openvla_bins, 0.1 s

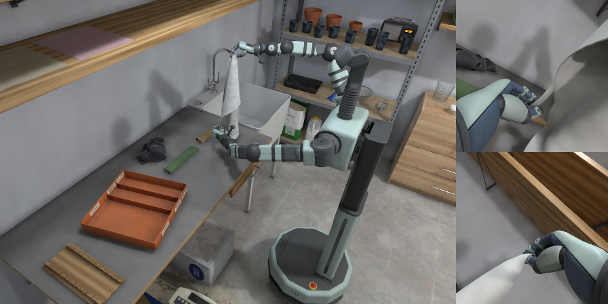R 24 -491 1633, -73 44 52, -66 -66 -37, 0, tips 14 39 102, 19 46 104, 5 42 105, -10 40 102. L -49 -146 1877, 17 -48 86, 98 12 -13, 5, tips 13 -32 104, 17 -49 105, 4 -50 105, -10 -50 102. Base. Camera 2039, 3 -78 -62

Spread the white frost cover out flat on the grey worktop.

128 128 128 128 128 128 0 128 128 128 128 128 128 128 128 128 128 128 128 128 128 128 128 128 128 0 129 120 125 128 133 127 128 130 127 128 128 128 128 128 128
